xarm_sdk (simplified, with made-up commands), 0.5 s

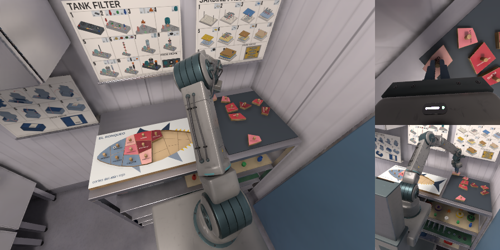R 669 -229 73, 20 -16 -97, -61 -79 0, 11. Base. Head -17 49. Camera -1 127 641, 63 -19 -75, -29 -96 0
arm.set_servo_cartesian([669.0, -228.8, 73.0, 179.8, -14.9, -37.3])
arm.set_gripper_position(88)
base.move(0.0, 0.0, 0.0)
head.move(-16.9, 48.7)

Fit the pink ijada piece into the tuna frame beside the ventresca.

arm.set_servo_cartesian([626.4, -171.2, 96.2, 179.7, -14.6, -9.8])
arm.set_gripper_position(0)
base.move(0.0, 0.1, 0.0)
